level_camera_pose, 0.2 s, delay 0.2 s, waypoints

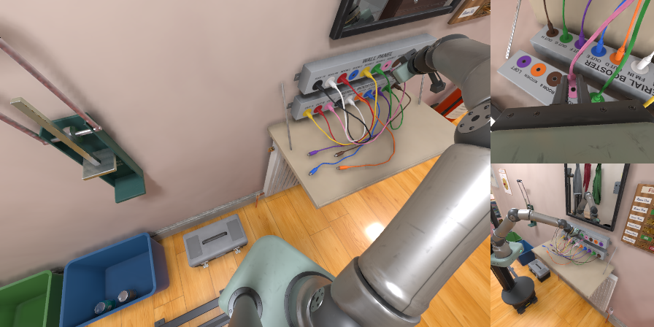R 550 396 632, 22 67 71, -76 58 -31, 12. Camera 1476, 0 85 52, 100 0 0
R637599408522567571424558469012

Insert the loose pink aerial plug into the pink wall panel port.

R635599412521567571424557469000
